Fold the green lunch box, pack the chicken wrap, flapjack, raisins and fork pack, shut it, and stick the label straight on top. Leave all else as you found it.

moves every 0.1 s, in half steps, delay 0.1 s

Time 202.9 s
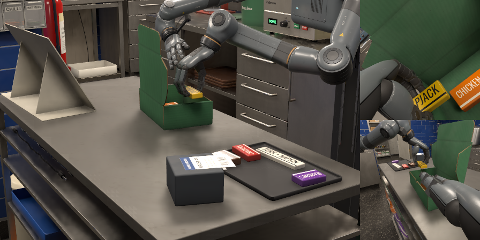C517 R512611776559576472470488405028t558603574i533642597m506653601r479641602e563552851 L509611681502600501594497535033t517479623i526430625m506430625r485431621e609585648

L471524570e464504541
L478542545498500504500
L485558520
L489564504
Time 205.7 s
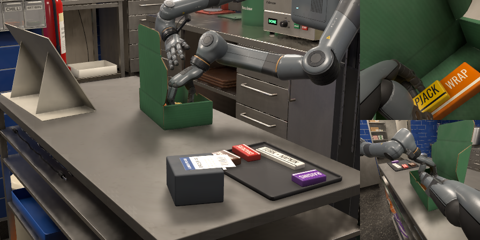C517 R512611776559576472470488405028t558603574i533642597m506653601r479641602e563552851 L501628697500600500594500535035t517481623i526429625m506430625r485430621e603589659

Lt500503500i500496500m500496500r500496500
Lt500504500i501494500m500494500r499493500
Lt500502500
hold
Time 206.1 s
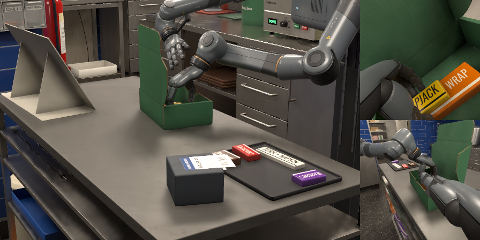C517 R512611776559576472470488405028t558603574i533642597m506653601r479641602e563552851 L501628697500600500594500535042t517484623i526425625m506425625r485425621e603589659

hold
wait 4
L503478499
L506448501
L512428492501500498500
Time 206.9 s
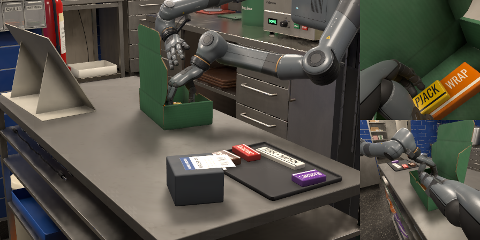C517 R512611776559576472470488405028t558603574i533642597m506653601r479641602e563552851 L501627697500600500594500535046t517484623i526422625m506422625r485422621e603589659

L520428480
L526446455502500496500
L534472423
L538486403500500496500e548490445
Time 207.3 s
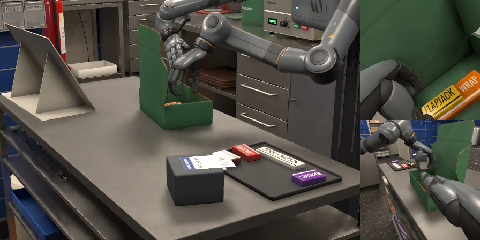C517 R512611776559576472470488405028t558603574i533642597m506653601r479641602e563552851 L504614694500600500594500535046t517484623i526422625m506422625r485422621e604587655

L542494396501498494500e554486443
L542494396502498495500
L543494399502500495500
L546496400t500505500i500495500m500494500r500495500
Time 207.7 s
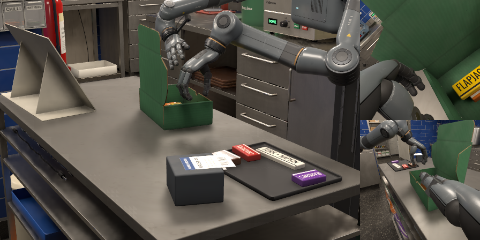C517 R512611776559576472470488405028t558603574i533642597m506653601r479641602e563552851 L513611674504600501593496536046t517484623i526422625m506422625r485422621e616585644

L550498402499498497500t500511500i501489500m500489500r499489500
L554500403t500516500i501485500m500485500r499485500
L559502406500498500500t500516500i501485500m500485500r499485500
L562504409
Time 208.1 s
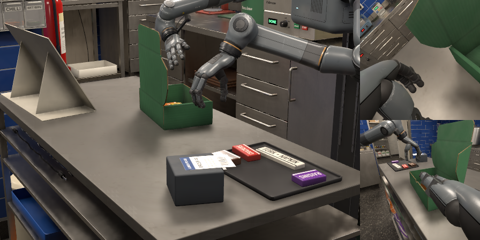C517 R512611776559576472470488405028t558603574i533642597m506653601r479641602e563552851 L525610649506600502593494536066t517494624i527411625m506412625r484411622e631582636

L564504410499496502500
L565504408
L564504410499496502500
L565504408
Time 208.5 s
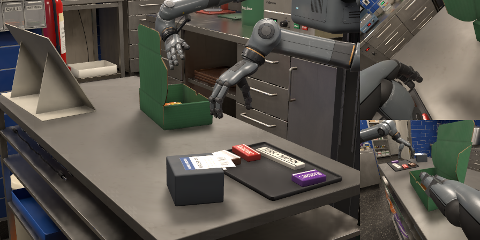C517 R512611776559576472470488405028t558603574i533642597m506653601r479641602e563552851 L538611630504600502592495538087t517505623i528402625m506402625r483402621e648577632

L565504408497498501500e564466493
L564504410497498501500
L564504410499496502500
L562504409499496502500
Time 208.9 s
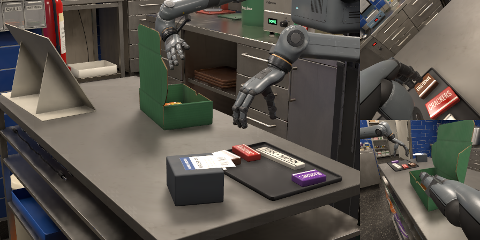C517 R512611776559576472470488405028t558603574i533642597m506653601r479641602e563552851 L552612610503600501592497540087t517505623i528402625m506402625r483402621e662570631

L563504407
L565504408497498501500
L564504410499496502500
L564506410499496502500
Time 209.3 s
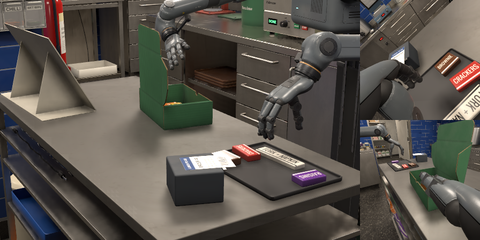C517 R512611776559576472470488405028t558603574i533642597m506653601r479641602e563552851 L566613590502600500591498542087t517505623i528402625m506402625r483402621e671566632

L565504408
L548504431497498501500
L520500469
hold
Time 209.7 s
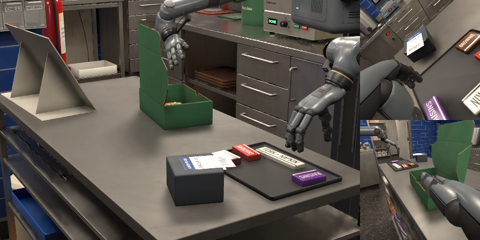C517 R512611776559576472470488405028t558603574i533642597m506653601r479641602e563552851 L578614572500600500590500543087t517505623i528402625m506402625r483402621e674563632

hold
hold
hold
L495536496
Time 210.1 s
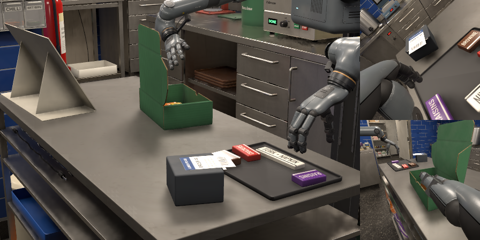C517 R512611776559576472470488405028t558603574i533642597m506653601r479641602e563552851 L579614571500600499590500544087t517505623i528402625m506402625r483402621e674563632

L490570493
L487576494
L493566497500498500500
L497556501
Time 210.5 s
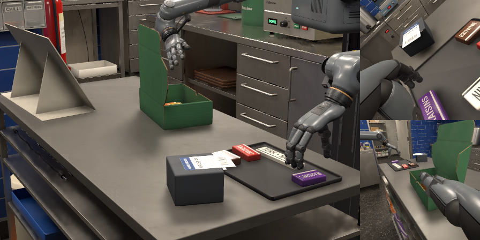C517 R512611776559576472470488405028t558603574i533642597m506653601r479641602e563552851 L577625570500600500590500544087t517505623i528402625m506402625r483402621e671567632

L501546503t500497500i500502500m500502500r500501500
L500526500t500494500i500504500m500504500r500504500
L501512498m500504500
Lt500495500i500503500m500505500r500504500
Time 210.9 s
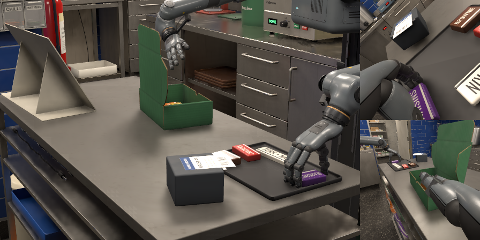C517 R512611776559576472470488405028t558603574i533642597m506653601r479641602e563552851 L577635570500600500590500544082t517502624i528404625m506404625r483403621e668571634

L502502501t500495500i500503500m500505500r500504500
Lt500495500i500503500m500505500r500504500
Lt500495500i500503500m500505500r500504500
Lt500495500i500503500m500505500r500504500
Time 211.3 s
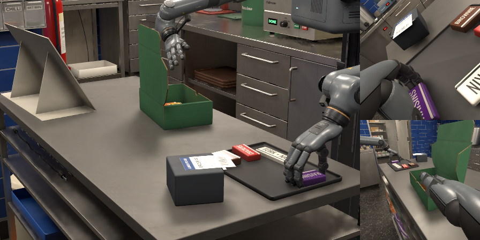C517 R512611776559576472470488405028t558603574i533642597m506653601r479641602e563552851 L576635570500600499590500544071t517496624i528408625m506408625r483409621e668571634

Lt500499500i500503500m500505500r500504500
Lt500499500i500499500m500501500r500504500
Lt500494500i500501500
Lr500500499
Li500502500m500501500
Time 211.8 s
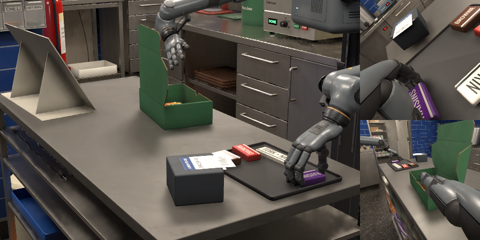C517 R512611776559576472470488405028t558603574i533642597m506653601r479641602e563552851 L577635570500600499590500544068t517494623i528410625m506410624r484413621e668571634

L500496500t500494500i500503500m500503500
L497466501r500501500
L493434506
L478424530
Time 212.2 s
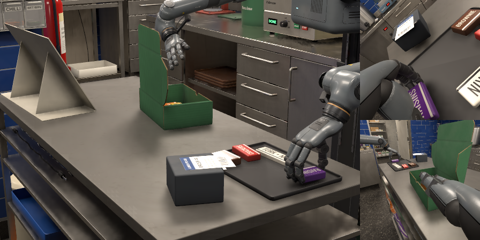C517 R512611776559576472470488405028t558603574i533642597m506653601r479641602e563552851 L576630570500600500590500545067t517493623i527410625m506410624r484412621e669570634

L464430556
L449436576
L438442586
L432454595503502499500
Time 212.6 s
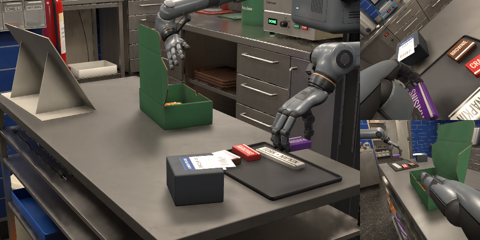C517 R512611776559576472470488405028t558603574i533642597m506653601r479641602e563552851 L568616583500600499590500545067t517493623i527410625m506410624r484413621e671567633

L430468600503504499500
L428484604501504498500
L426494609502504496500
L423498610502506496500
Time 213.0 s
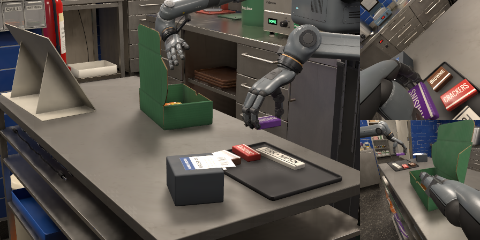C517 R512611776559576472470488405028t558603574i533642597m506653601r479641602e563552851 L553610605502600500590498543066t517493623i527410625m506410624r484413621e664570631

L421500609503506497500
L423502610503506497500
L424500608502506496500
L429498606501506498500
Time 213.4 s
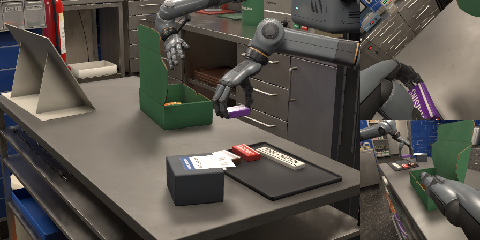C517 R512611776559576472470488405028t558603574i533642597m506653601r479641602e563552851 L536610629505600502592495539066t517493623i527410625m506410624r484413621e648576631

L434500604
L439502604502504501500
L443500608e422516529
L450500609
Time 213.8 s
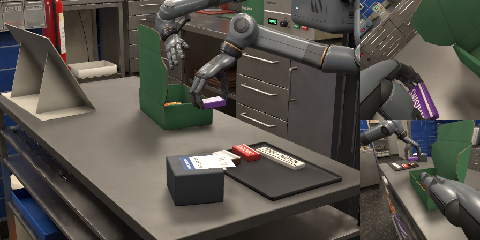C517 R512611776559576472470488405028t558603574i533642597m506653601r479641602e563552851 L523610649506600502593494536066t517493623i527410625m506410624r484413621e629581635

L454500609499500502500
L458502606498500504500
L458502604
L460500605500500504500
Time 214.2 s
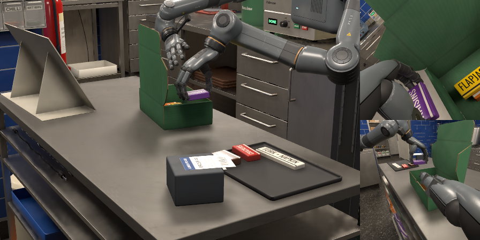C517 R512611776559576472470488405028t558603574i533642597m506653601r479641602e563552851 L512610675504600501593495536066t517493623i527410625m506410624r484413621e614585644

L460500605
L460502605498502504500e438496556
L458502604498502504500e439490558
L459500602500500504500e441490564
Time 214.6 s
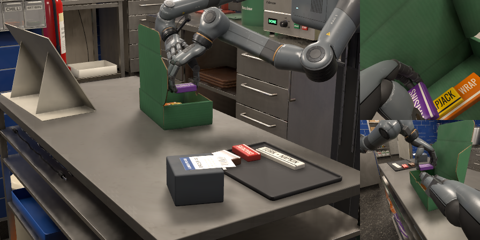C517 R512611776559576472470488405028t558603574i533642597m506653601r479641602e563552851 L503611698502600500594498535066t517493623i527410625m506410624r484413621e600586656

L462504597e449488565
L470520578499500502500e461486548
L478538556e470482524
L487558525501500503500e488494508
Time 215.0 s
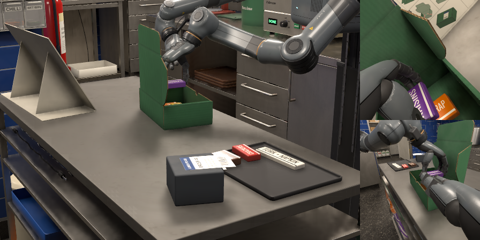C517 R512611776559576472470488405028t558603574i533642597m506653601r479641602e563552851 L496613716501600500593499535066t517493623i527410625m506410624r484413621e589583669

L492566503e505506504
L499554497
L501534498
L503524499
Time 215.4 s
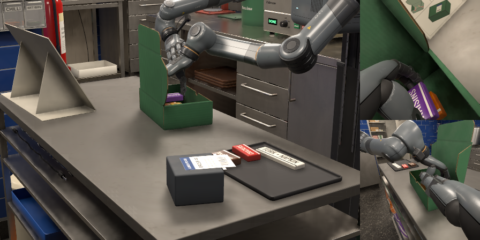C517 R512611776559576472470488405028t558603574i533642597m506653601r479641602e563552851 L494626719500600500593500535066t517493623i527410625m506410624r484413621e588583671

L502520501
L500512500
hold
hold
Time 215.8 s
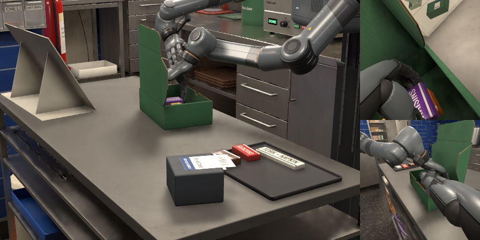C517 R512611776559576472470488405028t558603574i533642597m506653601r479641602e563552851 L494629719500600500594500535066t517493623i527410625m506410624r484413621e589583671

hold
Lt500497500i500501500m500501500
Lt500499500i500500501m500500501r500500501
L503502499t500501500i500499500m500499500r500499500
Lt500502500i500498500m500498500r500498500
Lt500503500i500498499m500498499r500497499
Lt500503500i500497500m500497500r500497500
L500500500t500508500i501494500m500494500r499493500
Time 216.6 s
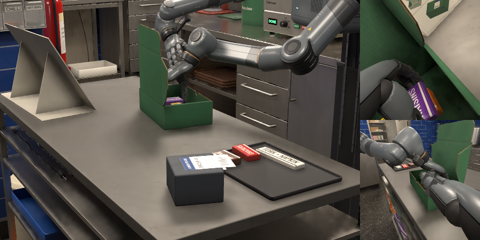C517 R512611776559576472470488405028t558603574i533642597m506653601r479641602e563552851 L494629719500600500593500535071t517495623i528408625m506408624r484411621e589584671

Li500496500m500496500
Li500499500
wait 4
L502500501
L504480502
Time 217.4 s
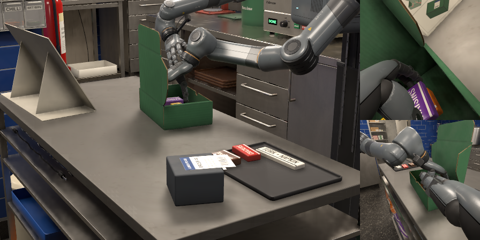C517 R512611776559576472470488405028t558603574i533642597m506653601r479641602e563552851 L494629719500600500593500535084t516503623i528404625m506403624r483404621e589584671

L506444501
L510422491
L517426477e498488471
L524448451499500497500
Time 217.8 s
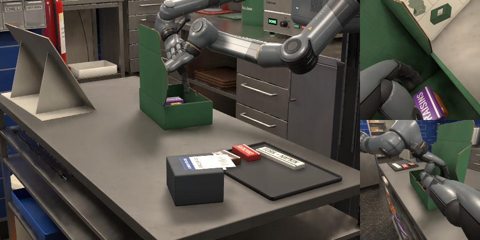C517 R512611776559576472470488405028t558603574i533642597m506653601r479641602e563552851 L495619719500600500594500535084t516503623i528404625m506403624r483404621e589583669

L530472422500500496500
L536490402
L540496395502500496500
L542496394502500496500e559498432
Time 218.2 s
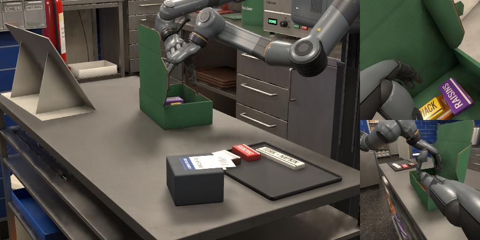C517 R512611776559576472470488405028t558603574i533642597m506653601r479641602e563552851 L500612707501600500593499535084t516503623i528404625m506403624r483404621e595583658

L540496395500500496500e560492434
L540496395500500496500e562488440
L540496395502500496500
L540496395502500496500
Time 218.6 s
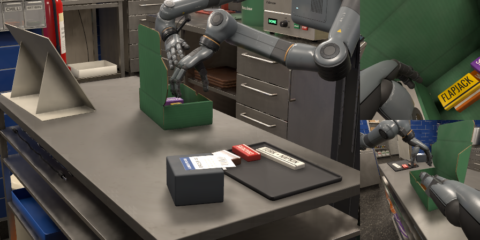C517 R512611776559576472470488405028t558603574i533642597m506653601r479641602e563552851 L510611681504600501593496535084t516503623i528404625m506403624r483404621e609582644

L542496396
L548498401501498498500t500493500i500505500m500506500r501506500
L556500407499494497500t500488500i499511500m500512500r501512500
L564502410498492499500t500487500i499511500m500512500r501513500
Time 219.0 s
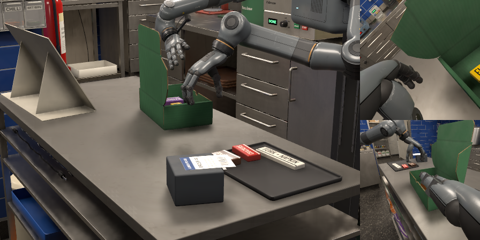C517 R512611776559576472470488405028t558603574i533642597m506653601r479641602e563552851 L518610661505600502593494535083t516503623i528404625m506404624r483404621e624579634

L570504415499492502500t500494500i499510500m500510500r501505500
L576506418499490502500t501490500i500504500m500502500r500504500e593468478
L579506419497490501500t500499500i500501500m500501500
L577506420497490503500t500496500i500503500m500502500r500503500
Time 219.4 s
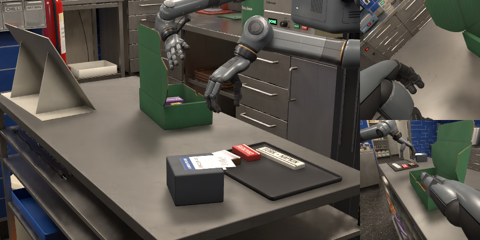C517 R512611776559576472470488405028t558603574i533642597m506653601r479641602e563552851 L534611640504600502591495541055t517489623i527418625m506417624r484416621e643573628

L577508420498490504500t501484498i499512499m500507499
L577508420499488502500t500497500i500502500m500501500
L578506418499488502500t500504500m500499500
L578506418497490501500m500498501
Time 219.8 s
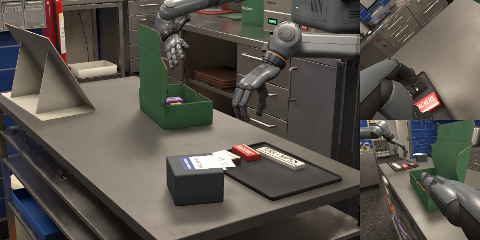C517 R512611776559576472470488405028t558603574i533642597m506653601r479641602e563552851 L551613622502600501587498549039t517478623i526425625m506421624r484419621e663566628

L577508420497490501500i500498500
L560506439497492501500
L529502469
L506500492500498500500
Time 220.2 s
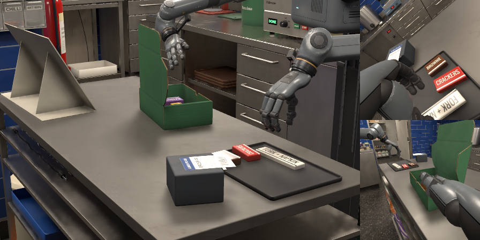C517 R512611776559576472470488405028t558603574i533642597m506653601r479641602e563552851 L566614606500600500584500555051t517487623i527420625m506419625r484419621e677561632

hold
hold
hold
L494532499
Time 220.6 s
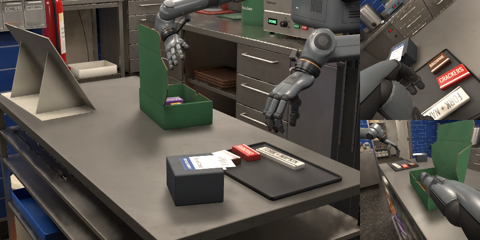C517 R512611776559576472470488405028t558603574i533642597m506653601r479641602e563552851 L567614605500600500583500555051t517487623i527420625m506419625r484419621e677561633

L486564496500502500500
L485570495
L490560498
L497550501
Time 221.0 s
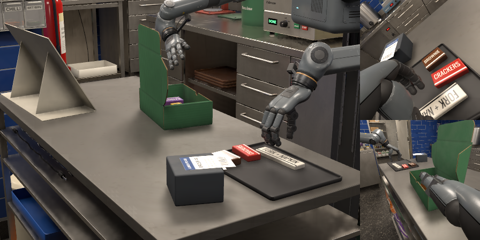C517 R512611776559576472470488405028t558603574i533642597m506653601r479641602e563552851 L565624604500600500584500554051t517487623i527420625m506419625r484419621e674565633

L499542502t500496500i500503500m500503500r500503500
L502532501t500494500i500505500m500505500r500505500
L500524500i500505500m500505500
L500512500t500496500i500505500m500506500r500505500
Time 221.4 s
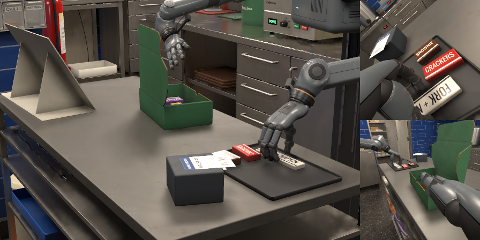C517 R512611776559576472470488405028t558603574i533642597m506653601r479641602e563552851 L564633605500600500584500554048t517485623i526421625m506421625r485421621e672570635

L500504500t500497500i499505500m500506500r500505500
Lt500497500i499505500m500506500r500505500
Lt500497500i499506500m500506500r500505500
Lt499500500i499506499m500501499r500505500
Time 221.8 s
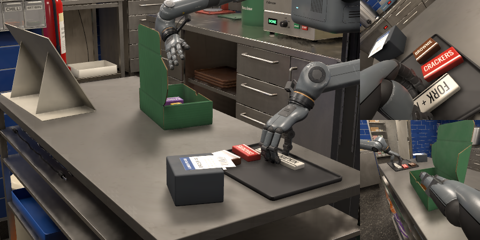C517 R512611776559576472470488405028t558603574i533642597m506653601r479641602e563552851 L564635605500600500584500554035t517480623i526428625m506429625r485428621e672571636

Lt500501500i499506499m500500499r500505500
Lt500497499i500502499m500502499r501506500
Lt501493499i500502500m500503500
Lr500501500
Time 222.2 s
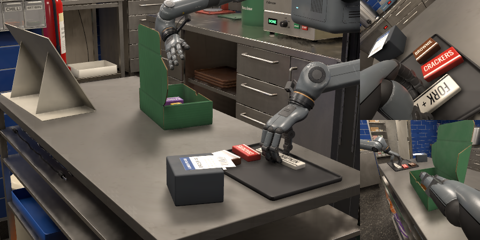C517 R512611776559576472470488405028t558603574i533642597m506653601r479641602e563552851 L564635604500600500584500554034t517482624i526431625m506430624r486433621e672571636

hold
Lr500501500
Lr500501500
L500498500
L499468502e504478486
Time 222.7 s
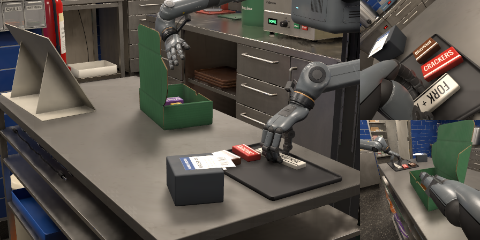C517 R512611776559576472470488405028t558603574i533642597m506653601r479641602e563552851 L564635605500600500584500554033t517480623i526431625m506432625r486434621e672571636

L495434507
L478418525
L459422548
L440428566500502500500
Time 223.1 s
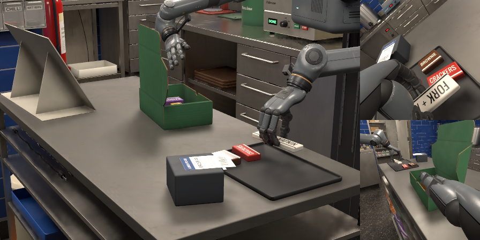C517 R512611776559576472470488405028t558603574i533642597m506653601r479641602e563552851 L561622608500600500584500555033t518480623i526430625m506432625r486434622e673566633

L429438576501504498500
L417458584502510496500
L410478589502514495500
L409492593502518495500
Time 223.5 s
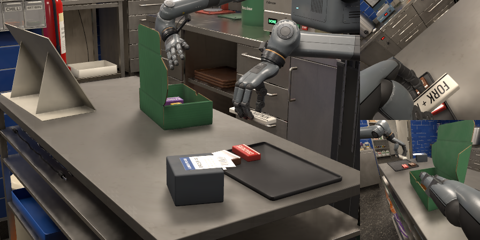C517 R512611776559576472470488405028t558603574i533642597m506653601r479641602e563552851 L545611625502600501586498550033t518480623i526430625m506432625r486434622e659568628

L408498595504518495500
L416500596503516497500
L424500598501514498500
L433500602500510500500t499494499m500502499r500502499
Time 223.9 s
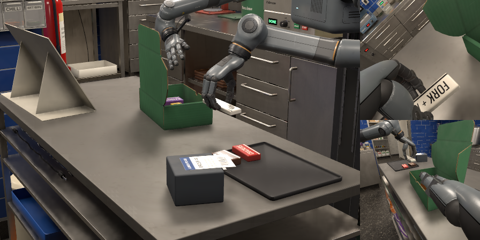C517 R512611776559576472470488405028t558603574i533642597m506653601r479641602e563552851 L527610646506600502592494539033t518480623i526430625m506432625r486433622e636575629

L441500605501506503500e419520534
L448502608500502504500e426518539
L455502607
L459500607498500504500
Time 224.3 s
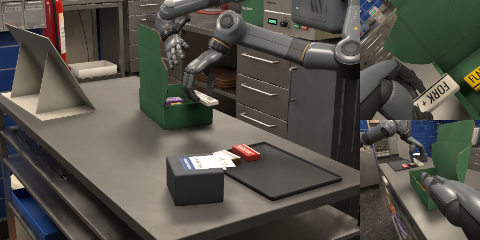C517 R512611776559576472470488405028t558603574i533642597m506653601r479641602e563552851 L514610669505600501593495536033t517480623i526431625m506432624r486434621e618579637

L459500607500500504500
L459502607500500504500
L458504604498500504500
L459506598498500505500e442498557
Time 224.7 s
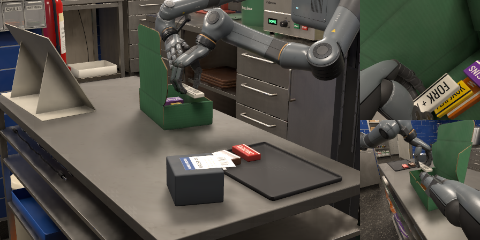C517 R512611776559576472470488405028t558603574i533642597m506653601r479641602e563552851 L505611692503600501593497536032t517480623i526431625m506432624r486434621e603583649

L461514588e451496553
L469536554e472500538
L480554522
L490548502
